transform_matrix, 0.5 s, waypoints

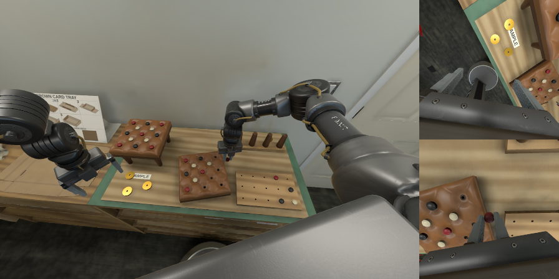R 515 -231 110, 0 1 -100, -15 -99 -1, 22. L 441 271 283, 0 0 -100, 48 -88 0, 110. Base. Head -16 49. Camera 126 -21 749, 63 -18 -75, -27 -96 0
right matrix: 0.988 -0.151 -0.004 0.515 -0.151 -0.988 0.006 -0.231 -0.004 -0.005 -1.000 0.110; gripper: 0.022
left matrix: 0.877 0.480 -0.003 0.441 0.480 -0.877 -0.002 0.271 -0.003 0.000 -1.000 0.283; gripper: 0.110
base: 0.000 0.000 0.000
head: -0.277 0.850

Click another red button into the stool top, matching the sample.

right matrix: 0.988 -0.151 0.002 0.571 -0.151 -0.988 0.005 -0.183 0.001 -0.006 -1.000 0.105; gripper: 0.000
left matrix: 0.877 0.480 -0.002 0.440 0.480 -0.877 -0.002 0.271 -0.003 0.001 -1.000 0.284
